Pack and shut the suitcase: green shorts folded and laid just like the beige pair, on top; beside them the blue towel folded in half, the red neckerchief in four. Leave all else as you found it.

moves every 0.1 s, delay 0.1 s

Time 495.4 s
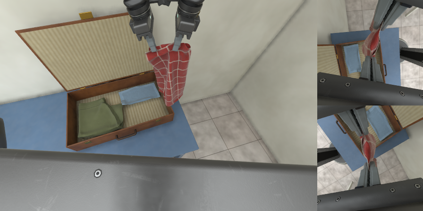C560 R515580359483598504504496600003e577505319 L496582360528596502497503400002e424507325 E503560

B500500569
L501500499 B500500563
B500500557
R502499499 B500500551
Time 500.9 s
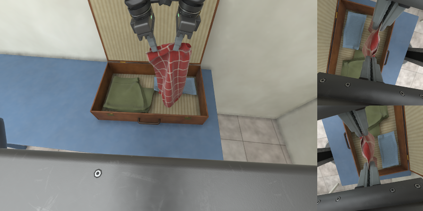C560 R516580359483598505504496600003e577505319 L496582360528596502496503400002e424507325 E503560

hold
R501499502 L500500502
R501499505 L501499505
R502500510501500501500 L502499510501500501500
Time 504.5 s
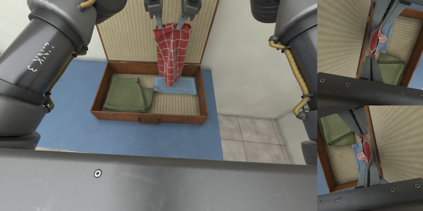C560 R522584402473595518504482598003e555521325 L502584403518597516496517402002e469524326 E503560

hold
hold
hold
hold
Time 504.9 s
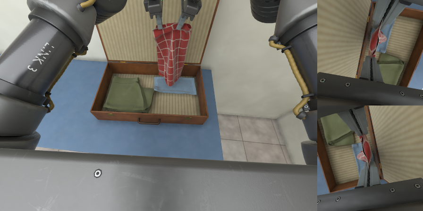C560 R522584402473595518504483598003e555521325 L502584403518597516496517402002e469524326 E503560

hold
hold
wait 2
R499496498 L499496498
R498492495499500501500 L499492496
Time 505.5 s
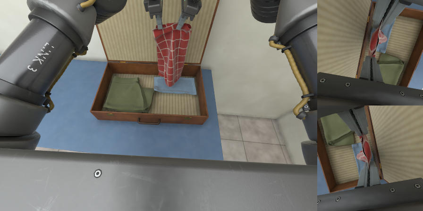C560 R522584402473595518504483598003e555521325 L502584403518597516496517402002e469524326 E503560

R498486492 L498486492499500501500
R497482489499500501500 L497482489
R497479486 L497478486499500501500
R497478484498500501500 L496477483498500501500
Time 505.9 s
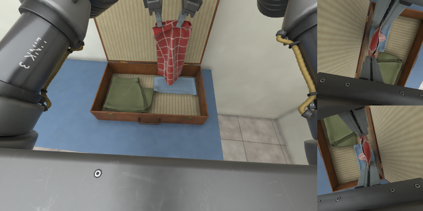C560 R521578399472595517504484599003e558515323 L501578400517597516496516401002e467517324 E503560

R496479482 L496479481
R496482481498499501500 L496481481498500501500
R496484480e521481492 L496483481
R497484479500500500500e522482492 L496485480500500500500
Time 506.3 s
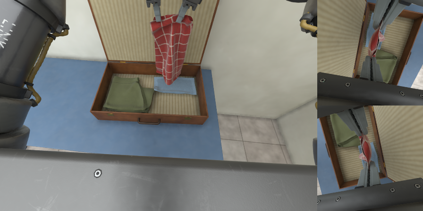C560 R519570392471595514503486599003e564507321 L499570392516598513496514401002e462507322 E503560

R497484478e522484491 L497485478
R496485477501500500500 L496485477501500500500
R496486476 L496486476
R497487476 L497486475
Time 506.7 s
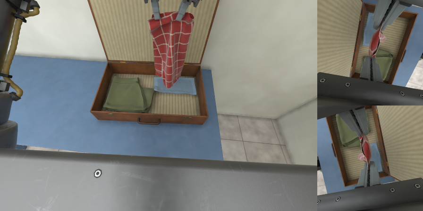C560 R518564383471595516504485599003e573501318 L498563384516598515496515401002e450499320 E503560

R497488475 L497488474500500500500e475482492
R497489474501500500500 L497489474501500500500e476481490
R497490472 L497490472e477482489
R497491471 L497491471e479485490
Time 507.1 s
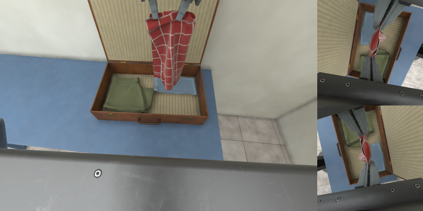C560 R517560374471594516504484599003e578499315 L497559374516598516496516401002e442493317 E503560

R497493473 L497493473500500500500
R498495477500499500500 L498496477
R498497483 L498498483500500500500
R499498488 L499499488
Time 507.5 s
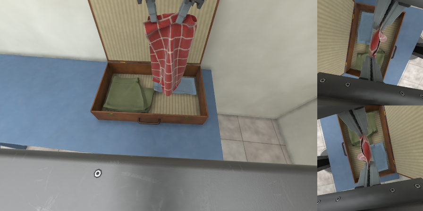C560 R516557362471594517504483598003e586496312 L496556363516597516496517402002e434488314 E503560

R499500493500500500500 L499499493
hold
hold
hold
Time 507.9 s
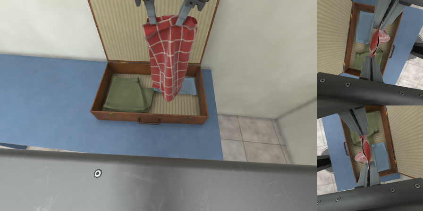C560 R516556359471594517504483598003e586496312 L496556360516597516496517402002e432488313 E503560

hold
B500500499
B500500494
B500500486
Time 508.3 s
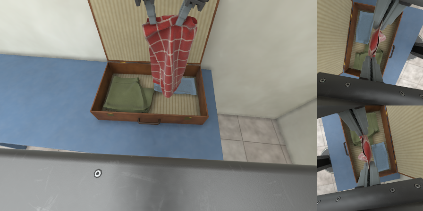C560 R516556359471594517504483598003e587496311 L496556360516597516496517402002e433488314 E503560

B500500477
R503499500 L503500500 B500500470
B500500462
B500500455
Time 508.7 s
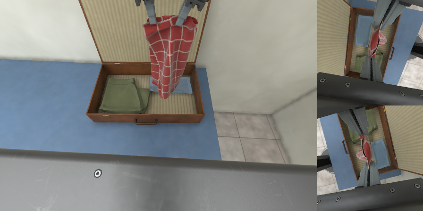C560 R516556359472594517504483598003e587496312 L496556360516597516496517402002e433488313 E503560

R501500499 B500500448
B500500443
L501500499 B500500437
B500500431
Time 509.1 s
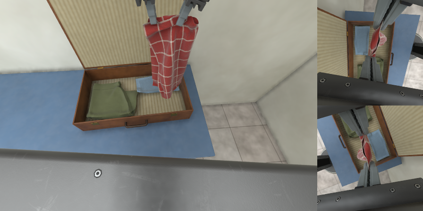C560 R516556359471594517503483598003e589496310 L496556360516597516496517402002e435488315 E503560

B500500426
R502499499500501500500 B500500421
R502499499 L501499499 B500500418
B500500416
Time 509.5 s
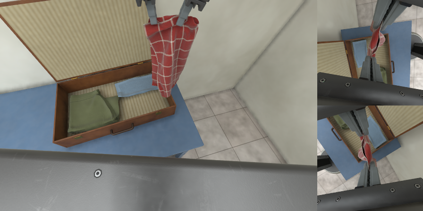C560 R516556359472594517504483598003e590496309 L496556360516597516496517402002e436488315 E503560

B500500414
B500500411
B500500410
B500500411
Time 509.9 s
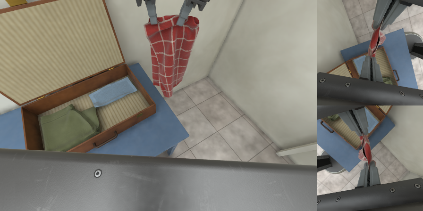C560 R516556359472594517504483598003e587496311 L496556360516597516496517402002e433488313 E503560

B500500413
B500500413
B500500416
B500500419
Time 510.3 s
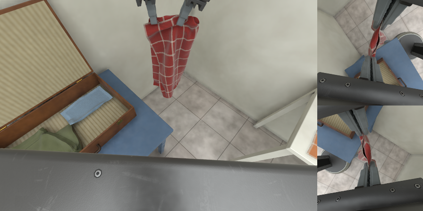C560 R516556359472594517504483598003e587496311 L496556360516597516496517402002e433488313 E503560

B500500422
B500500428
B500500433
B500500438
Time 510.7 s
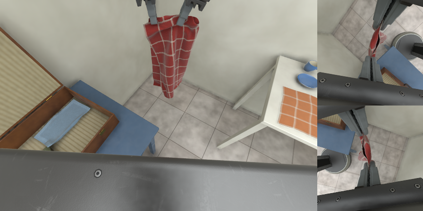C560 R516556359471594517504483598003e587496311 L496556360516597516496517402002e433488313 E503560

B500500443
B500500450
R499500500 L499500500 B500500458
R498500500 B500500465
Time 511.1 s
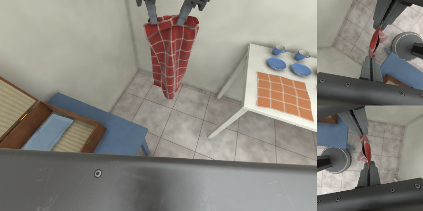C560 R516556359471594517504483598003e587496312 L496556360516597516496517402002e433488313 E503560

L498500500 B500500473
B500500480
B500500488
R498500500 L498500499
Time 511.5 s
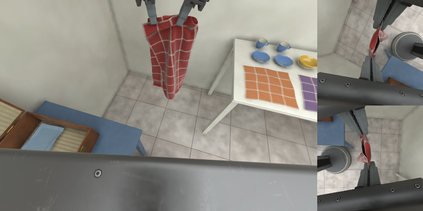C560 R516556359471594517504483598003e586496312 L496556360516597516496517402002e433488313 E503560

B496500499
B489500500
L499499499 B481500500
B475500501
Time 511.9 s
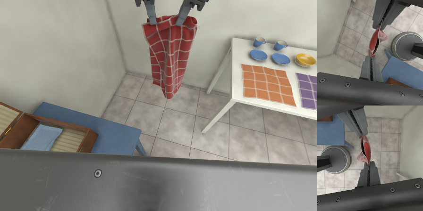C561 R516557359472594517504483599003e586496311 L496556360516597516496517401002e432488312 E503560

B468500500
B462500500
B455500499
R500499499 B449500500
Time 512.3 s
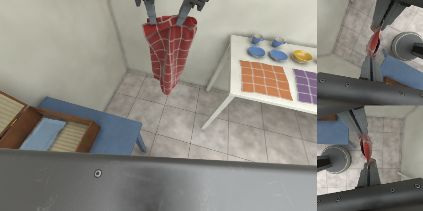C560 R516557359472594517504483598003e586496312 L496556360516597516496517402002e432488313 E503560

B445500499
B439500499
B436500499
B432500499
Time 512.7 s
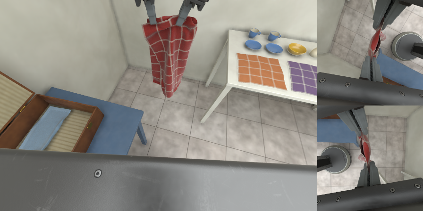C560 R516556359472594517504483598003e586496308 L496556360516597516496517402002e432488310 E503560

B429500499
B426500499
B424500499
B423500499
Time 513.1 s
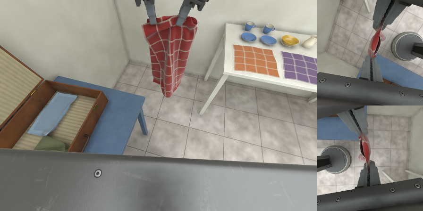C560 R516557359472594517504483598003e586496307 L496556360516597516496517402002e432488309 E503560

B423500499
B423500499
B424500499
B425500499
